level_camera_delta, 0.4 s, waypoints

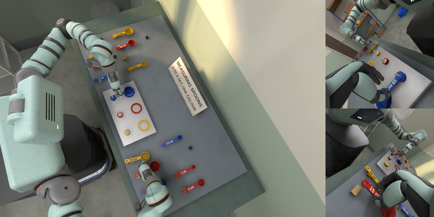R -15 834 -29, 0 100 0, -42 0 91, 9, tips 13 28 104, 18 50 105, 3 50 105. L -154 813 342, 7 100 3, -39 0 92, 25, tips 12 -21 104, 18 -58 105, 3 -58 106. Base. Camera 898, 7 95 29, 100 -8 0

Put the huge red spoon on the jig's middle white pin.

R475467571500500500491t501512496i499493498m500495498 L473444559497500508501t500500500i500500500m500500500 B500500500
